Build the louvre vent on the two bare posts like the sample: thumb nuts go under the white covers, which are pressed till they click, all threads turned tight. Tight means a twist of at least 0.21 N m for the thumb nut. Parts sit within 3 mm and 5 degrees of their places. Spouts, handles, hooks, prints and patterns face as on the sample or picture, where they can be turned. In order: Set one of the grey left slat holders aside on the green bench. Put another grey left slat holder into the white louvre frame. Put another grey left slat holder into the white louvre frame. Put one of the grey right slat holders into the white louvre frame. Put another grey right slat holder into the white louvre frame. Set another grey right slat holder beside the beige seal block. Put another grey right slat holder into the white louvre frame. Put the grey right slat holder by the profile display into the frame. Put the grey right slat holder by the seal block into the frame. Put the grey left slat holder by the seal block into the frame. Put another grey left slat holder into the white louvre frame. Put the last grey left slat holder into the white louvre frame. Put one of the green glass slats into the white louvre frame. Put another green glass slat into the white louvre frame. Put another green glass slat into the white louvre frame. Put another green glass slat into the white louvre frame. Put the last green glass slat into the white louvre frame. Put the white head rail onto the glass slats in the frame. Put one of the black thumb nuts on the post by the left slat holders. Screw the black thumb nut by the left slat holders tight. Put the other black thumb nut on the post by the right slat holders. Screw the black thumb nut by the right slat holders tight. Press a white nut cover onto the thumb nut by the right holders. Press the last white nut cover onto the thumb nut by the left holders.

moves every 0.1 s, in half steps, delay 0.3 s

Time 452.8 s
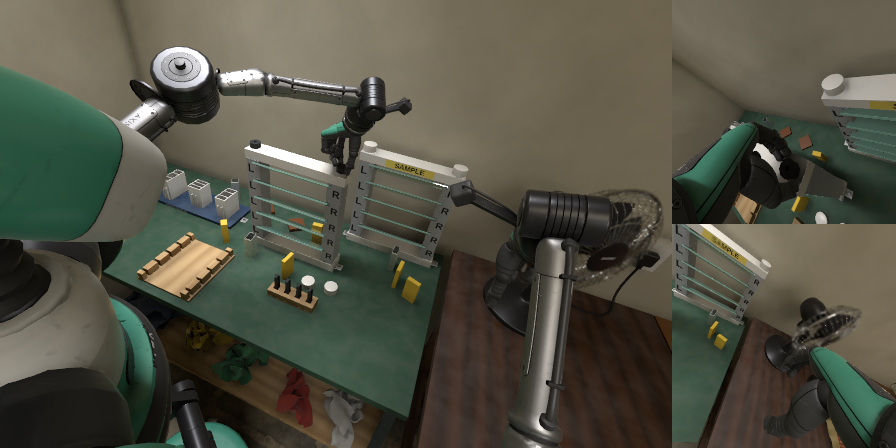C538 R572593337502600499564499577066t515506625i523587626m506587626r490540566l479539560e535597255 L511599433500600500555500416033t515478624i524429625m506429625r490460566l479460559e438548395

hold
L497500499500498500500
hold
hold
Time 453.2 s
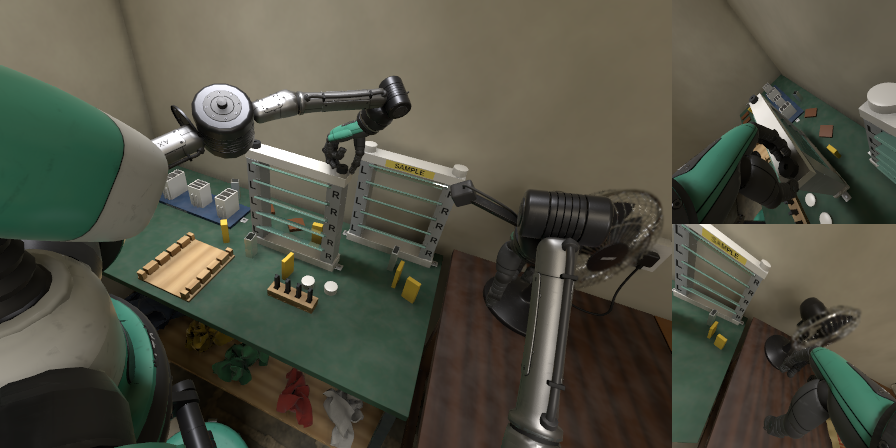C538 R572593337502600499564499577066t515506625i523587626m506587626r490540566l479539560e535597255 L512599433500600500585500448033t515478624i524429625m506429625r490460566l478461560e455558385

L501498502500514500500t500498500m500501500
L501498502500530500500t500495500i500504500m500505500e460466525
L497498499500554500500
L495498498500576500500t500495500i500504500m500505500
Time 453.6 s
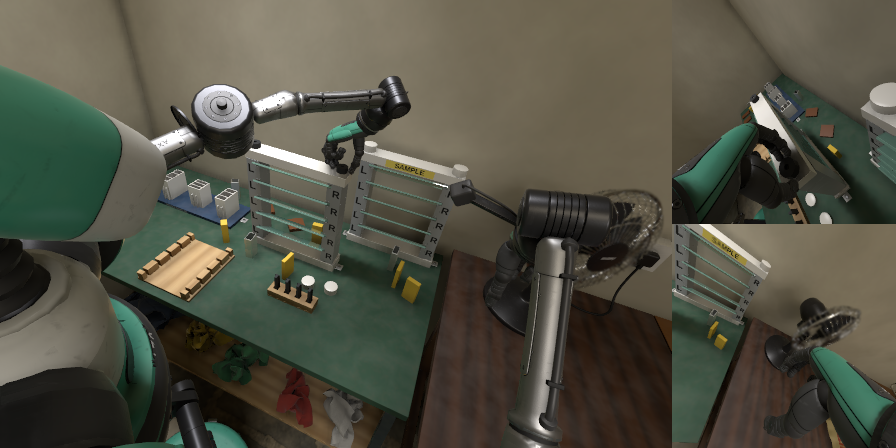C538 R572593337502600499564499577066t515506625i523587626m506587626r490540566l479539560e535597255 L511599433500600500585500447033t515478624i524429625m506429625r490460566l478461560e456558385

L497500499500590500500i500504500m500499500e406460547
L500500500500596500500t501490497i500503499m500504498r500500499l500500499
L499502498500598500500t501476492i499509497m499511496r500500497l501499498
L497498499500600500500t502467486i498514495m499516493l501499497e402496540
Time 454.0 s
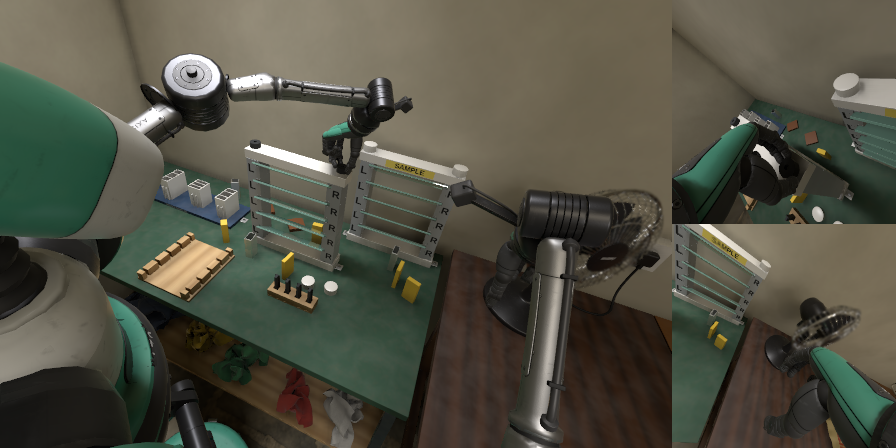C538 R572593337502600499564499577066t515506625i523587626m506587626r490540566l479539560e534597255 L511599433500600500553500415025t515473625i524433625m506434625r490460566l479461560e443550393

L496498499499602498500t502469487r500500497
L496498501501600497500i498515495m500516493r500500497l501500498
L498498501501600497500t501472489i498514496m500515494r500500497l500500498e427530528
L498498501500600500500t500474490i498513496r500500497l500500498
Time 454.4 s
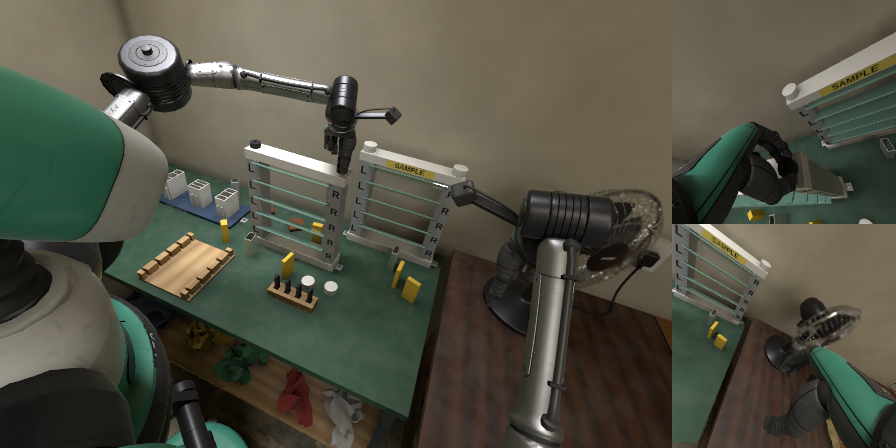C538 R572593337502600499564499577066t515506625i523587626m506587626r490540566l479539560e535597255 L511599433499600500483500402020t517469624i524435625m506434625r490460564l479460557e423546402

L498498501500600500500t500476491i498512497m499513495r500500497l500500498
L499498503499600498500t500479493i499510497m499512496r500499497l500499498
L499496503501600497500t499482494i499509498m500510497l500499498e498536511
L501496502501600497500t499484495i499508498r500499498l500499498
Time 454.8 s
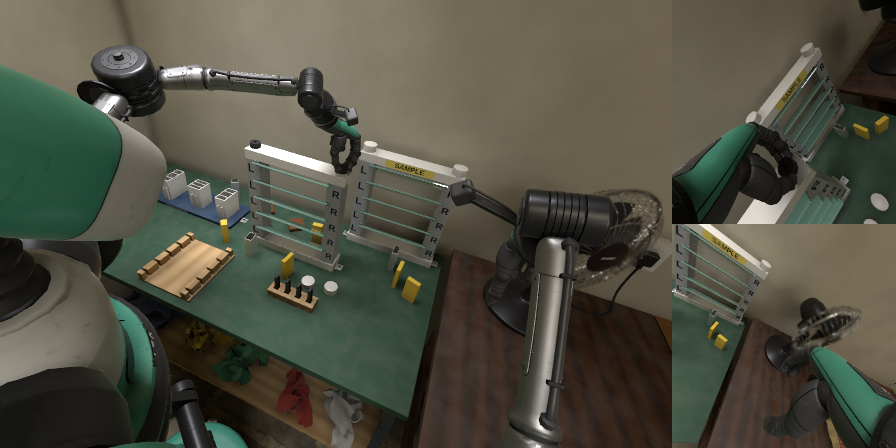C538 R572593337502600499564499577066t515506625i523587626m506587626r490540566l479539560e535597255 L511599433499600500421499439020t516469624i524435625m506434625r490460560l479460555e408552408

L501496502499602498500t499485495i499506498m500509497r500499498
L501496502500602500500t499487496i499505498m500508497l500499499
L502496499499592498500t499487496m500507497r499499499l500499499e587512488
L502496499499580498500t498487496r499498499
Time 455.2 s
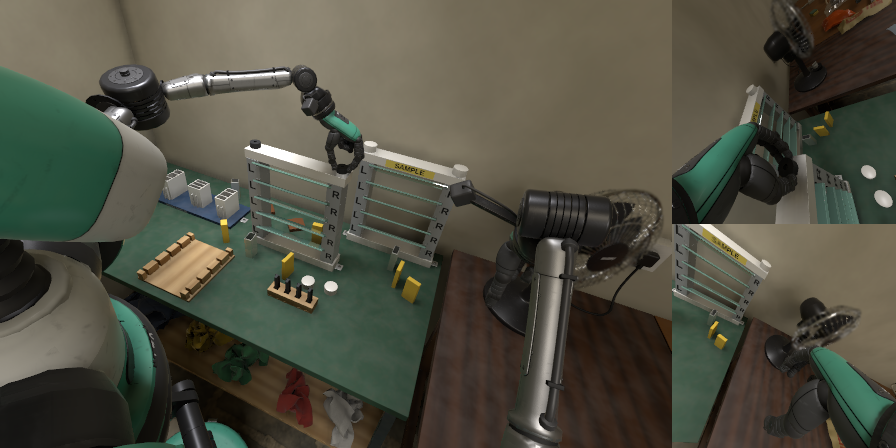C538 R572593337502600499564499577066t515506625i523587626m506587626r490540566l479539560e535598255 L511599433500600501400499508021t516471624i524435625m507434625r490459557l478459552e407560411

L502496499500552500500t498485496m499508497
L501496497498522501500t499483494i499507498m499509496
L501496497498506501500t499482494
Lm500510496
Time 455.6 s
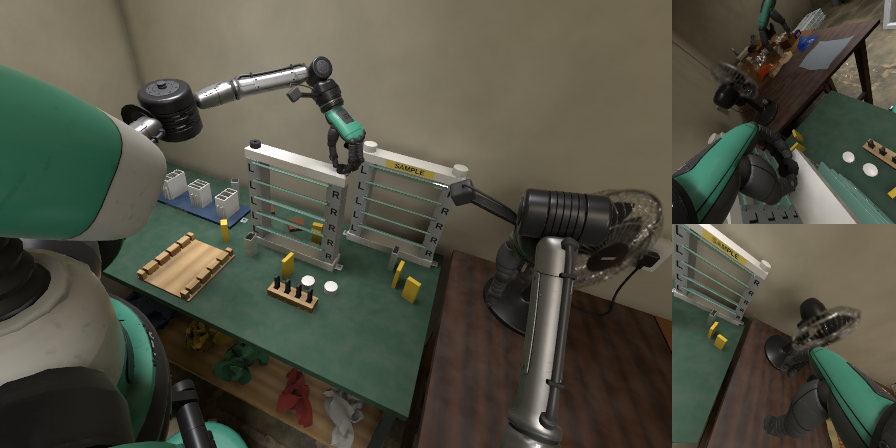C538 R572593337502600499564499577066t515506625i523587626m506587626r490540566l479539560e535597255 L511600433501600501424500565021t516471624i524435625m507434625r490458556l478458551e423564408

Lt499483495m500509497
L501496497498490501500t499492498i499503499m500504499
L501496497498476501500t500501500i500499500m499500500
L502496499500448500500m500499500
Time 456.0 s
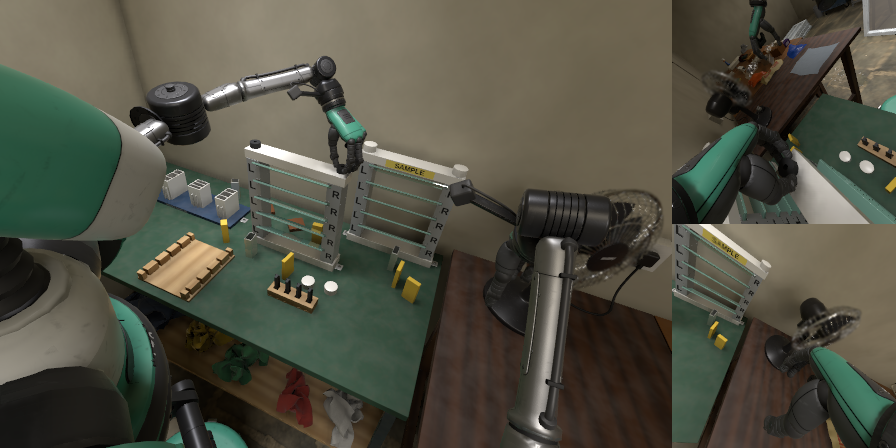C538 R572593337502600499564499577066t515506625i523587626m506587626r490540566l479539560e535597255 L511600433500600501428500569021t516471624i524435625m506434625r490457556l478458551e428565407

L502498499500420500500t501501500i500498500m500498500e415482518
L499498498498404501500t501501500i500497500m500497500
L499500496497400499500t501503500i500496500m500496500
L501500497497400499500
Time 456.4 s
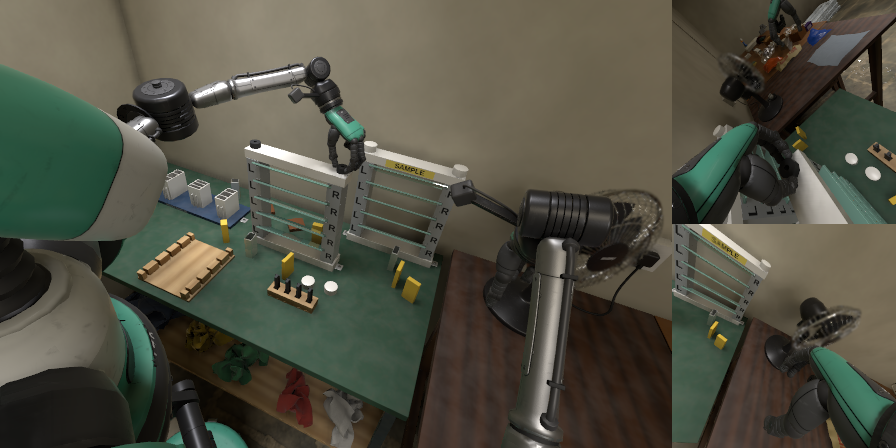C538 R572593337502600499564499577066t515506625i523587626m506587626r490540566l479539560e535597255 L511599433500600501412499547025t515473624i524434625m506433625r490457556l478458551e421564409

L501502497498400501500i500499500
L501500497498400501500t499502500r500501502l500500503e499456485
L501500497500398500500i500500501r500502506l500501504
L501500497500398500500i500499501r500501505l501502506
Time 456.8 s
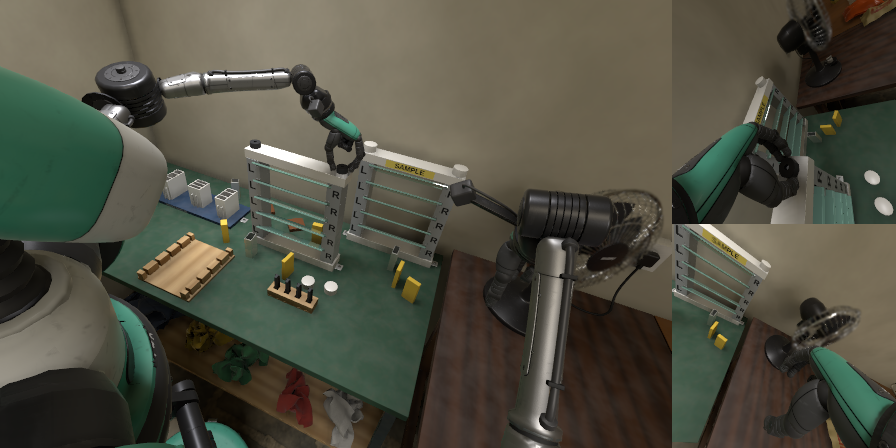C538 R572593337502600499564499577066t515506625i523587626m506587626r490540566l479539560e535598255 L511599433500600500403500476032t516476624i524430625m506429625r490457556l478458551e406559410

L502502499501398502500r501503504l501501503e564460472
L501500502499398503500r501502504l500501502
L501498502499398503500r500501503l500500502e588490473
L502500499499398503500r500500502
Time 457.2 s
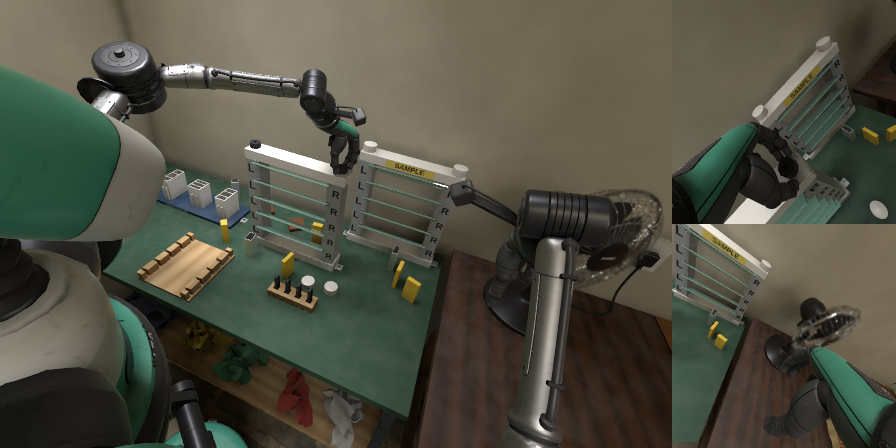C538 R572593337502600499564499577066t515506625i523587626m506587626r490540566l479539560e535597255 L511599433501600500444500417033t515477624i524429626m506429625r490459561l478460556e409550407

L501502497499398503500r500499502l501501503
L501500497499398503500l501501502
L501500496499398503500e604528446
L501502496499408503500
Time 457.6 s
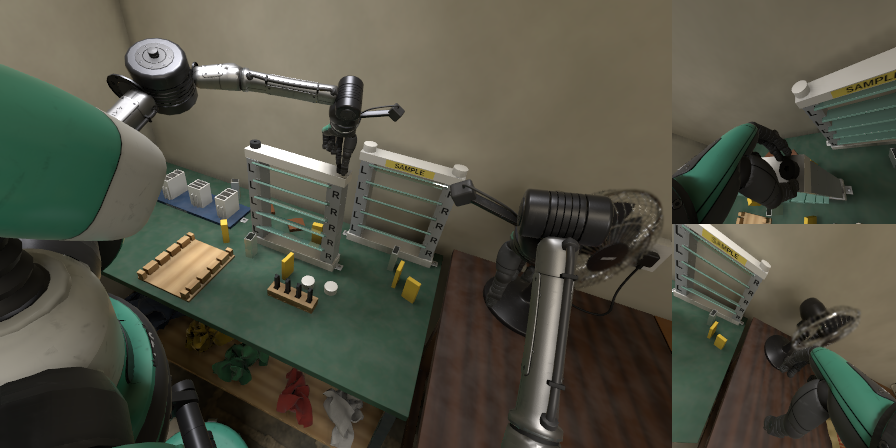C538 R572593337502600499564499577066t515506625i523587626m506587626r490540566l479539560e535597255 L511599434501600500515500401033t515477624i524429626m506429625r490461564l478460558e426547401

L501500497498424501500
L499500498498450501500
L499500498500478500500
L497500499
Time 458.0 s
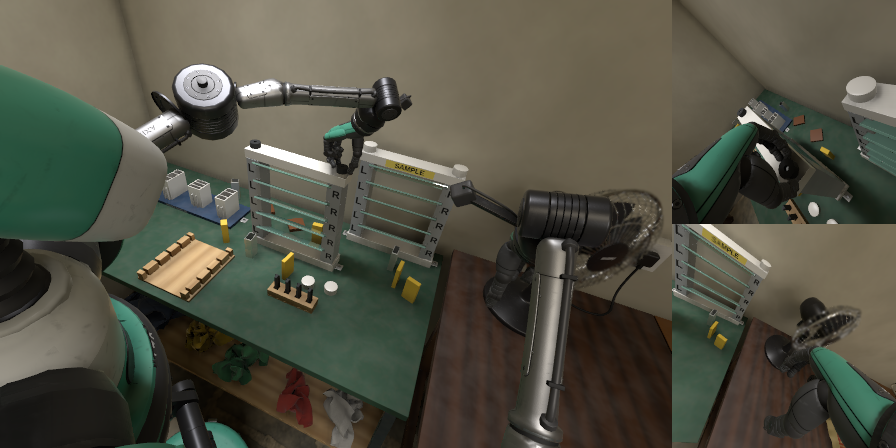C538 R572593337502600499564499577066t515506625i523587626m506587626r490540566l479539560e535597255 L511599433500600501576500435033t515477624i524429626m506429625r491460566l479461560e447553391

hold
hold
L500498500500502500500t500499500i500502500m500501500
L500498500500514500500t500495500i500506500m500505500
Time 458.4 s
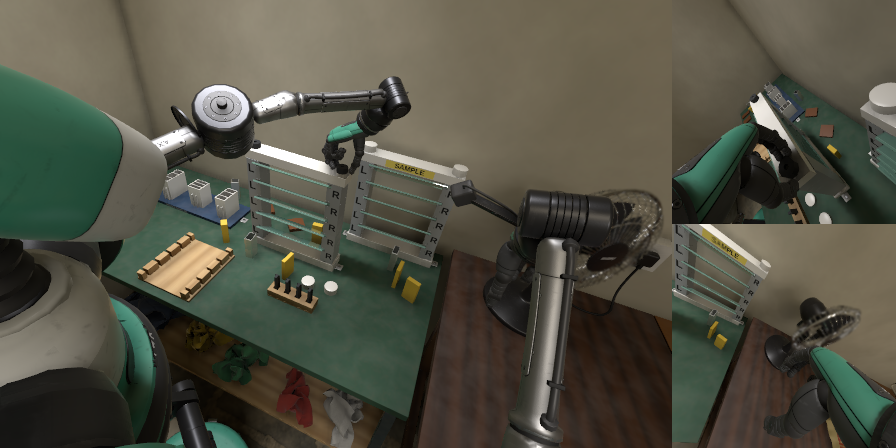C538 R572593337502600499564499577066t515506625i523587626m506587626r490540566l479539560e535597255 L511599433500600500585500448033t515477624i524429626m506429625r491460566l479461560e455558385

L500500500500530500500i500507500
L498500501500554500500t500495500m500505500e440458539
L497498499500574500500t500498499i499503499m500502499
L497498497500588500500t501488497i499507498m500506498r499500498l500500498
